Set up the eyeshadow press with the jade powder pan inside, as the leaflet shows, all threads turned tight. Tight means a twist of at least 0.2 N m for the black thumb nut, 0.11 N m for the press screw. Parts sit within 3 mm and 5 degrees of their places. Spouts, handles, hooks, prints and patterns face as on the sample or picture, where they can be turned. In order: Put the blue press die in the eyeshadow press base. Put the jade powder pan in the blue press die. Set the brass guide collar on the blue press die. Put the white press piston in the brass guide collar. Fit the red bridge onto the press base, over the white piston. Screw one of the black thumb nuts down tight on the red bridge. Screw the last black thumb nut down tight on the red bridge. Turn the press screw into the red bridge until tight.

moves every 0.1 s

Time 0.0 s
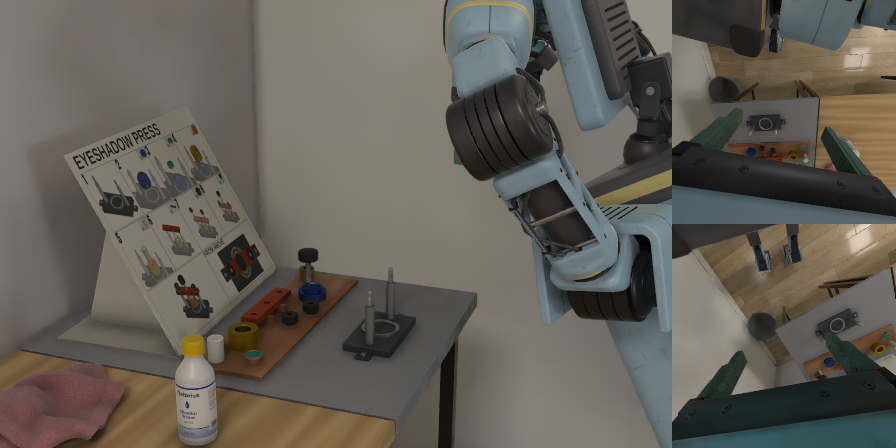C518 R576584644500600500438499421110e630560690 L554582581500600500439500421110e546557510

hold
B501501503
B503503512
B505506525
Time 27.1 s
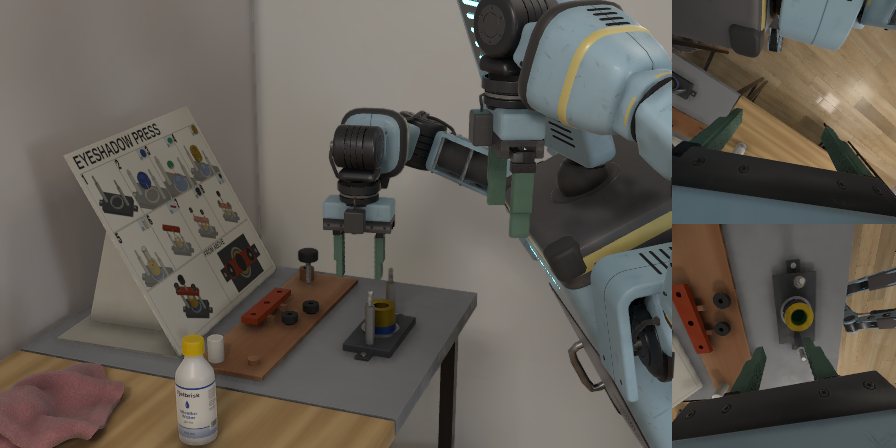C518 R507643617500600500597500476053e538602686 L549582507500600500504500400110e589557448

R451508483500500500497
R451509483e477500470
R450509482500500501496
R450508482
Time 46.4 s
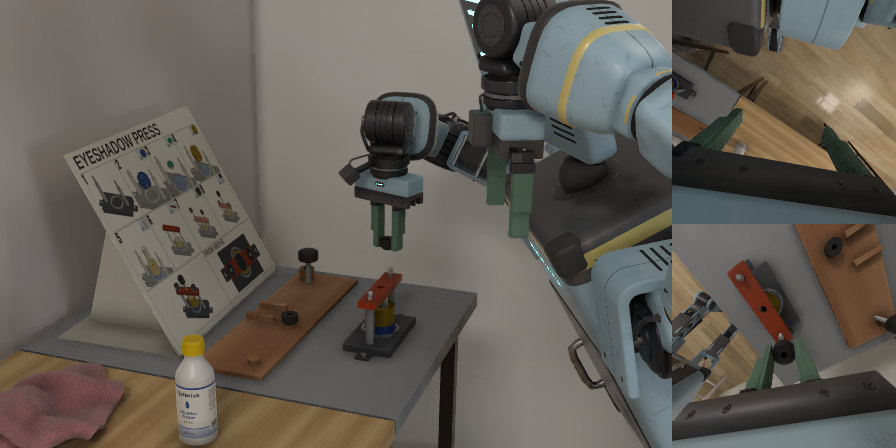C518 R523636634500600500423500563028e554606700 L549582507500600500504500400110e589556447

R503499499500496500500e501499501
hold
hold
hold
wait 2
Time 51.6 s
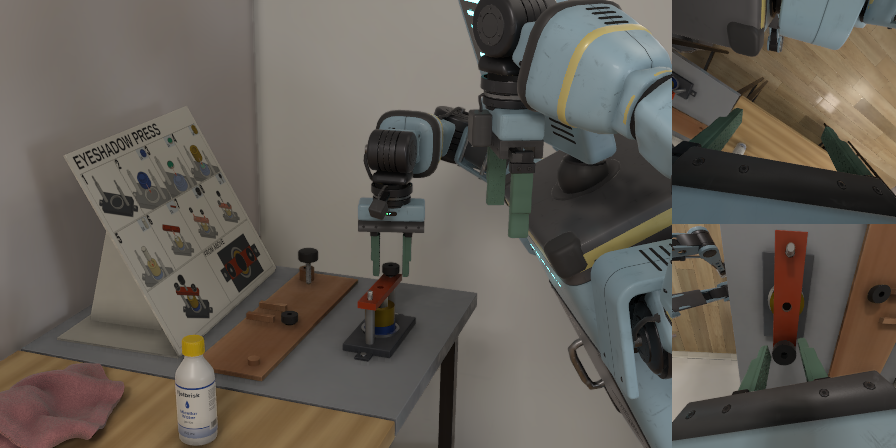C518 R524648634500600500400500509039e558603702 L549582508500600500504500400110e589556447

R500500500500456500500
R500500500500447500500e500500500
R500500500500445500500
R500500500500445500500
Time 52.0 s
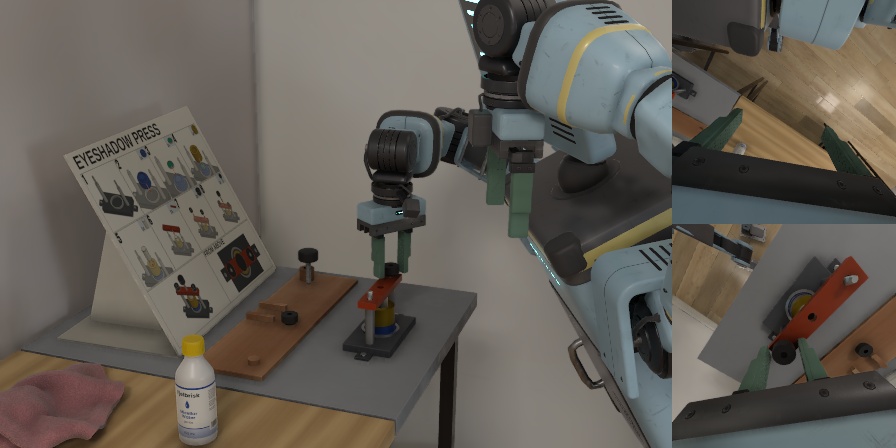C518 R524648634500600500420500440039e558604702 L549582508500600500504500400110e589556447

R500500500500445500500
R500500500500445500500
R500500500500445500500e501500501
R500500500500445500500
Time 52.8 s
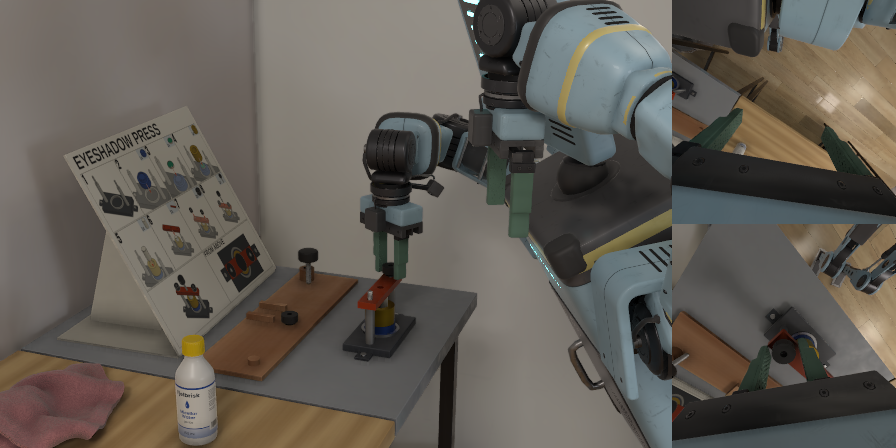C518 R524648634500600500567500426039e557606702 L549582508500600500504500400110e589556448

R501500500500445500500
R500501500500445500500e499501499
R500500500500445500500
R500500500500445500500
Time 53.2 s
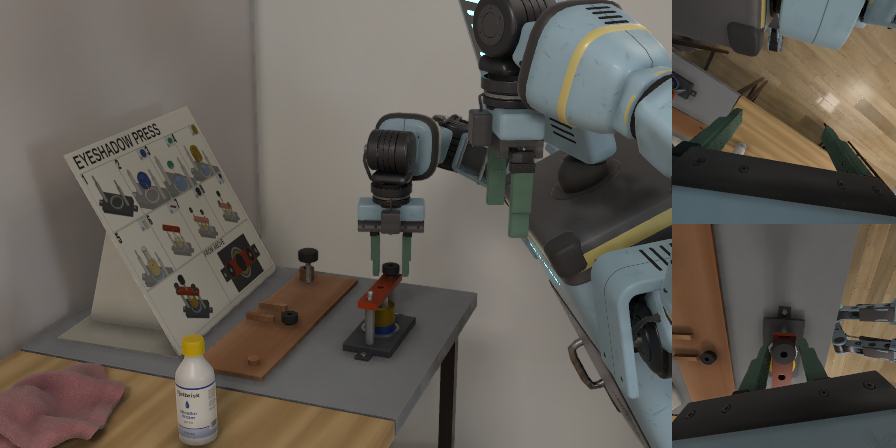C518 R524648634500600500600500500039e557607702 L549582508500600500504500400110e589556447

R500500500500445500500
R500500500499445500500e500502499
R500500500499446500500
R500500500500445500500e500501500
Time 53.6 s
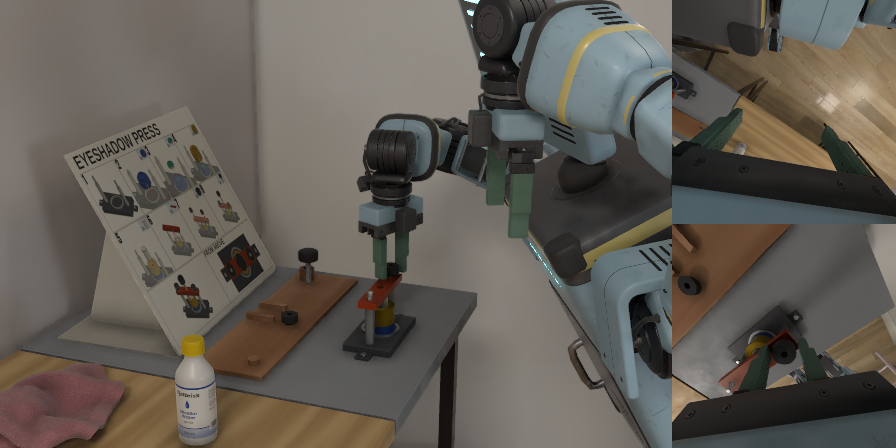C518 R524648634500600500567500574039e556609702 L549583507500600500504500400110e589556447

R500500500500445500500
R500500500500445500500
R500500500500445501500e500501501
R500500500499445501500
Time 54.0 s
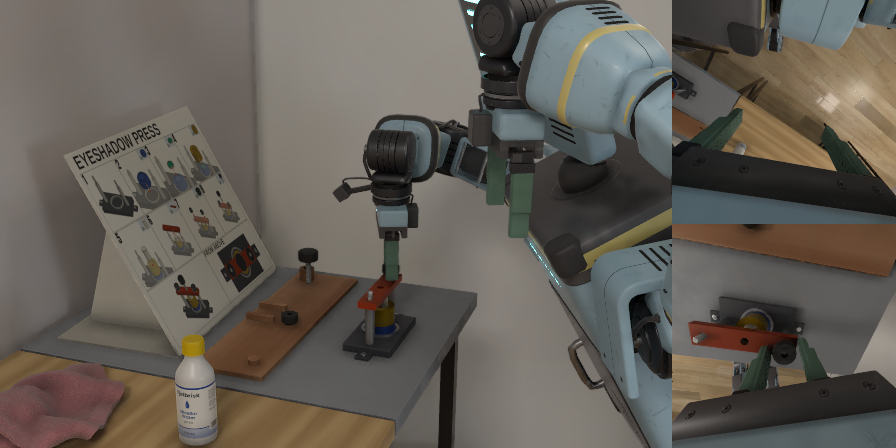C518 R524648634500600500490500600039e556610702 L549582508500600500504500400110e589556447

R500500500500445500500
R500500500500446500500
R500500500500450500483e500499500
R500500500500468500500
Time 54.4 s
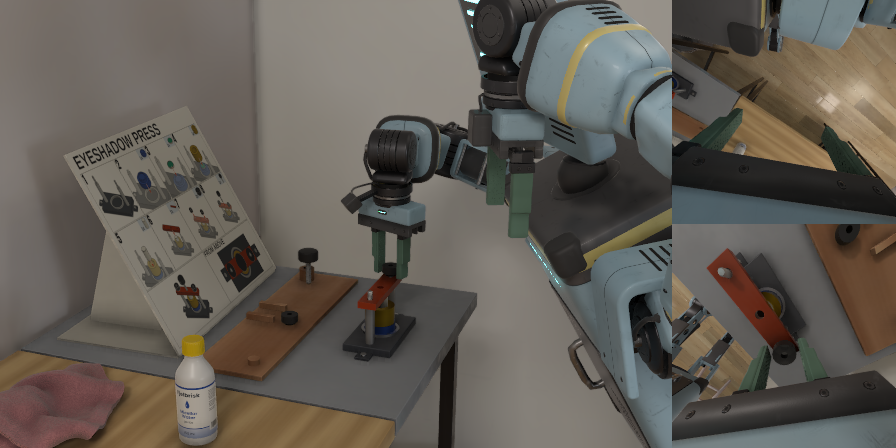C518 R524648634500600500421500562039e556610702 L549582508500600500504500400110e589556447

R500500500
hold
R500500500500500500500
hold
R500500500500500500490
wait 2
R500500500500523500500
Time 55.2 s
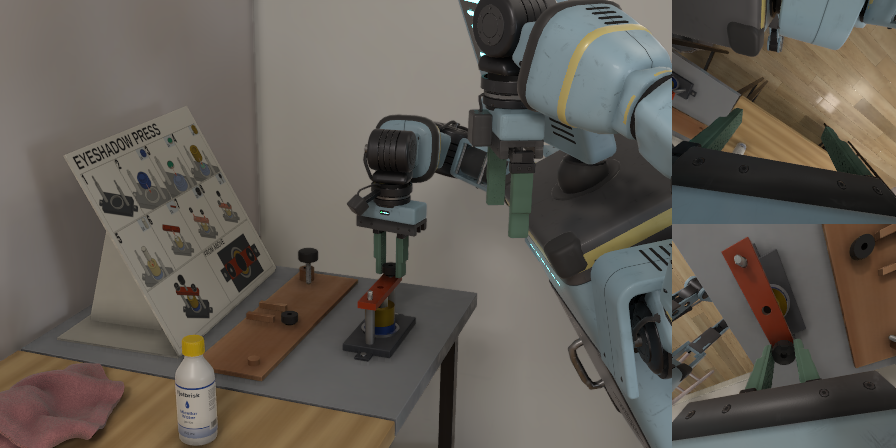C518 R524648634500600500416500553028e556610702 L549582507500600500504500400110e589556447

R500500500500546500500
R500500500500554500500
R500500500500555500500e500496500
R500500500500555500500
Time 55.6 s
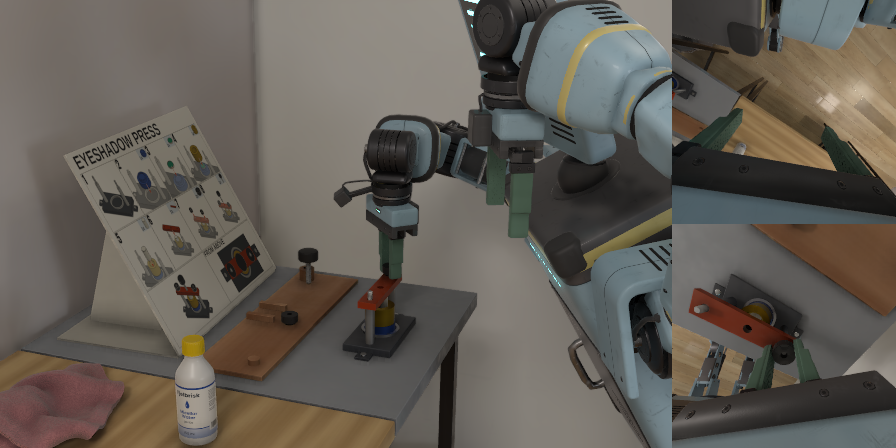C518 R524648634500600500475500597028e556610702 L549582508500600500504500400110e589556447

R500500500500555500500
R500500500500555500500
R500500500500555500500e501496501
R500500499500554500500
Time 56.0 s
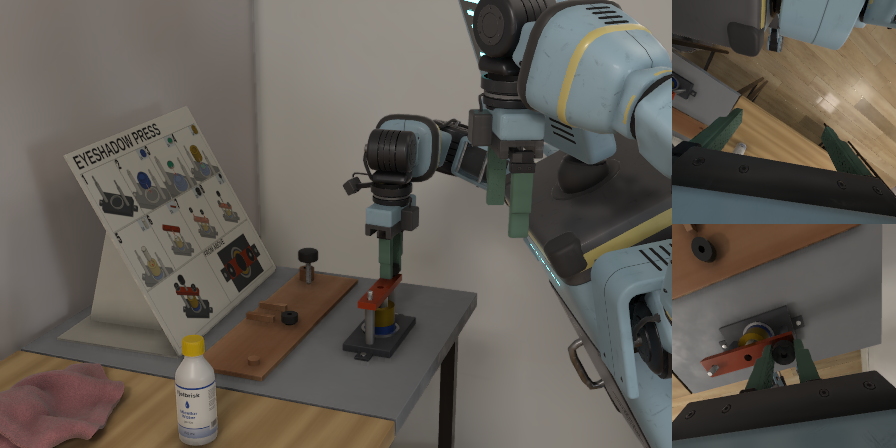C518 R524648634500600500555500583028e556609702 L549582508500600500504500400110e589556447

R500500499500555500500
R500500499500555500500e501497500 Le500501500
R500500499500555500500
R500500499500555500500
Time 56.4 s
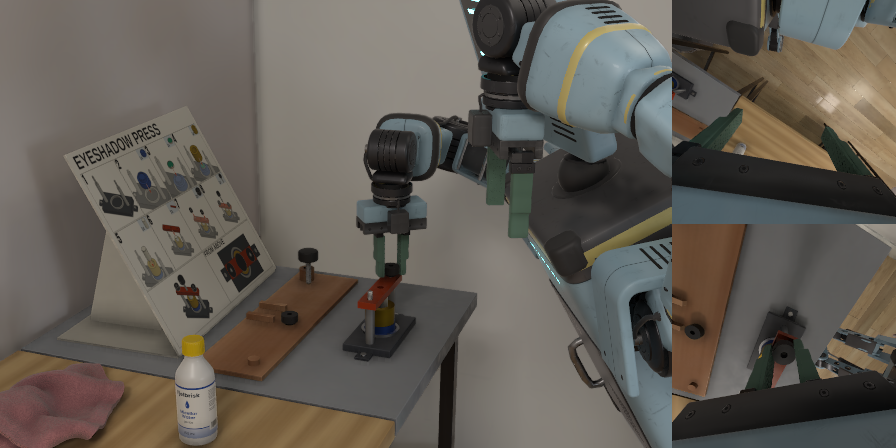C518 R524648634500600500599500515028e557608702 L549583508500600500504500400110e589555447

R500500499500555500500e501497500
R500500499500555500500
R500500499500555500500
R500500499500554500500e501496500
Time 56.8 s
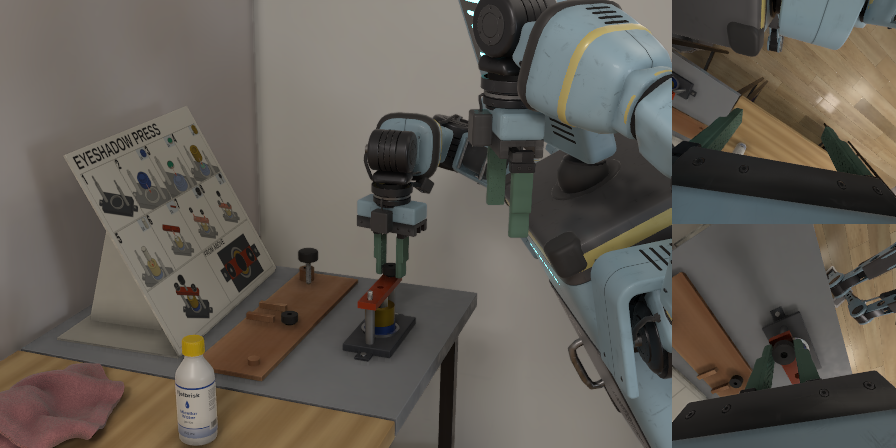C518 R524648634500600500578500437028e557607702 L549582508500600500504500400110e589556447

R500500499500554500500
R500500499500555499500
R500500500500555499500
R500500500500555500500e501495499
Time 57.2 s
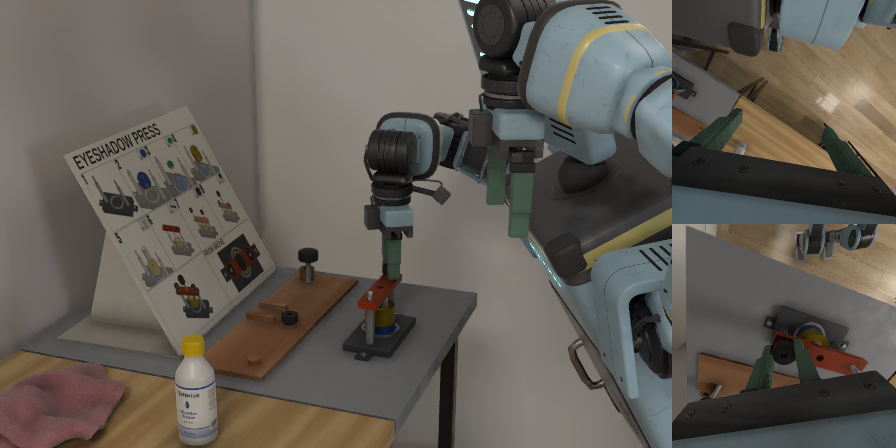C518 R524648634500600500506500400028e557606702 L549582508500600500504500400110e589556448

R499500500500555500500
R499500500500555500500
R500500500500555500500
R500500500500555500500e501495499
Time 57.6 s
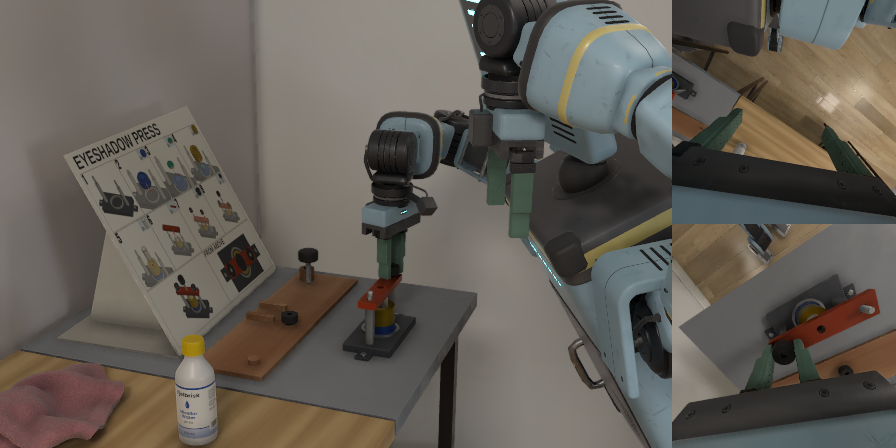C518 R524648634500600500430500428028e558605702 L549582508500600500504500400110e589556447

R500500500500555500500
R500500500500555500500
R500500500500551500512
R500500500500531500500
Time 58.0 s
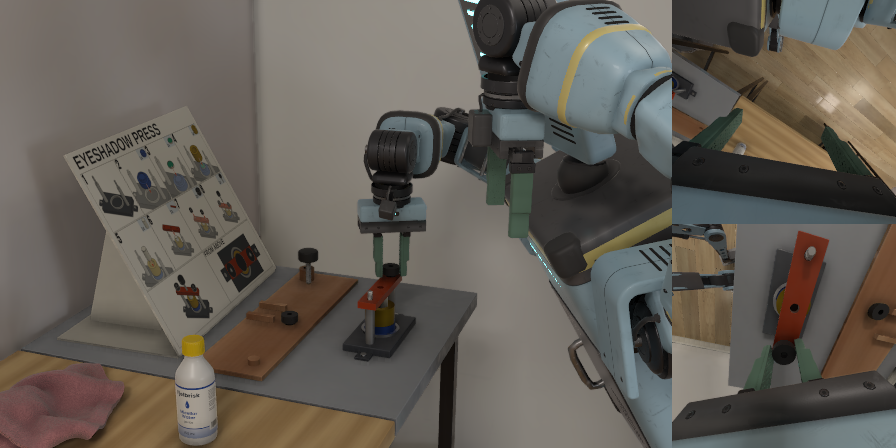C518 R524648634500600500400500502038e558604702 L549582507500600500504500400110e589556447

R500500500500511500500
hold
R500500500500496500500
R500500500500476500500e500498499
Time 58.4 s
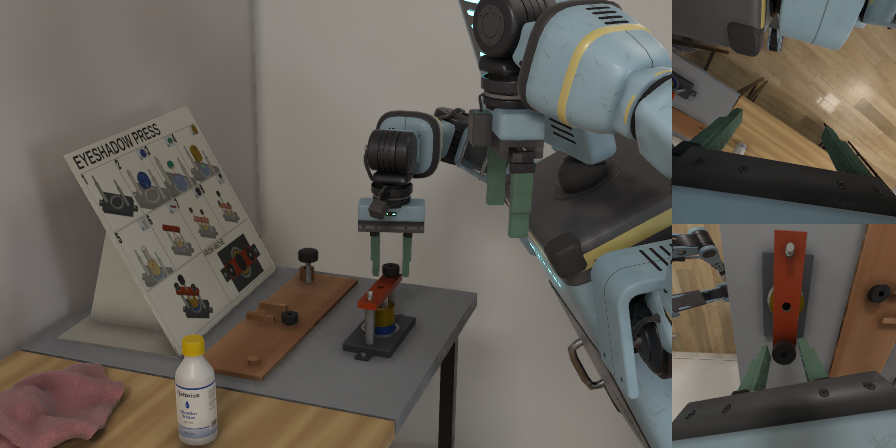C518 R524648634500600500400500509040e558604702 L549582508500600500504500400110e589556448

R500500500500456500500
R500500500500447500500
R500500500500445500500
R500501500500445500500e499501499
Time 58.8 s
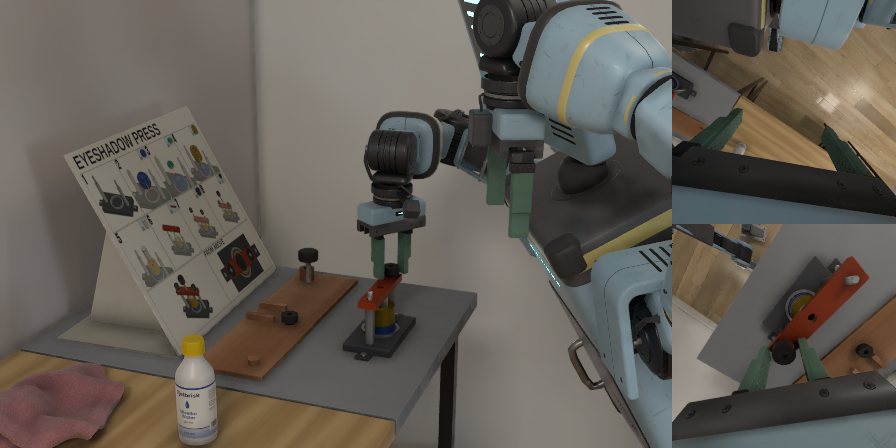C518 R524648634500600500420500440040e558605702 L549582508500600500504500400110e589556448

R500501500500446499500
R500500500500446500500
R500500500500445500500
R500500500500445500500e500500500
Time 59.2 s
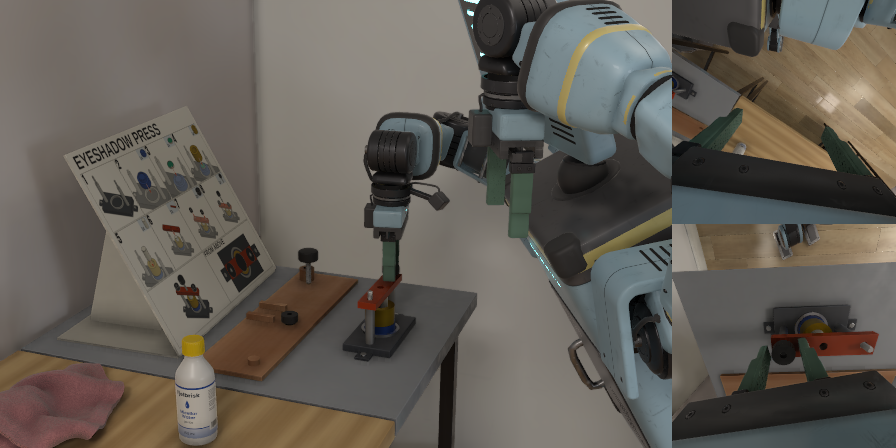C518 R524649634500600500491500400040e557606702 L549582508500600500504500400110e589556448

R500500500500445500500
R500499500500445500500
R500500500500445500500
R500500500500445500500e500502501
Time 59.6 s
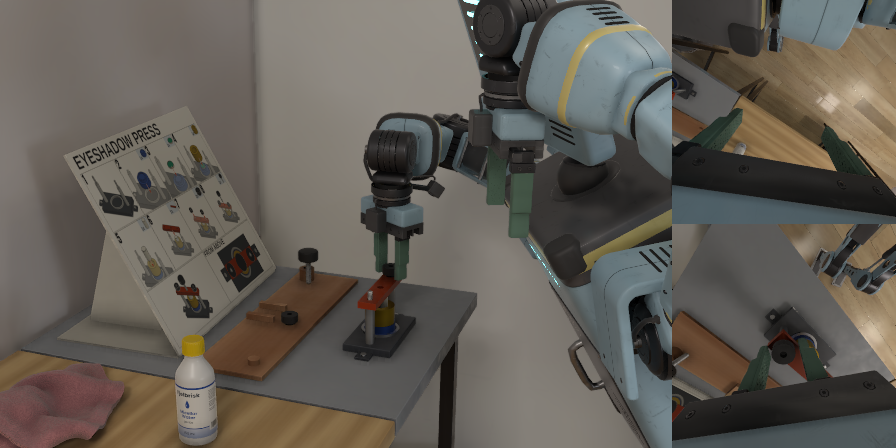C518 R524649634500600500568500426040e557607702 L549582507500600500504500400110e589556448

R500500500500445500500
R500500500500445500500
R500500500500446500500e500501500
R499500500500445500500
